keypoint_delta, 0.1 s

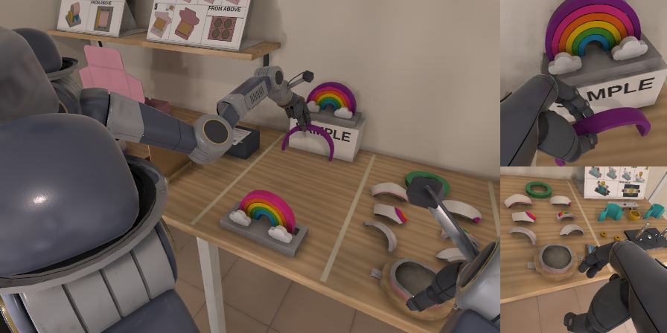R 249 364 243, -16 93 34, 91 0 41, 58, tips 15 10 124, 23 83 125, 6 83 125, -10 40 66, -22 39 59. L 184 431 918, 40 91 -14, -34 0 -94, 18, tips 14 -28 124, 23 -61 126, 7 -61 125, -10 -43 56, -22 -41 51. Base. Camera 576, 0 55 84, 100 1 0

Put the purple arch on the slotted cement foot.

R500500500504500501496500498t500500500i500500500r500501499l500500500 L499499498505499514494499485t503475491i498515495m499512495r500500500l500500500 B500500500
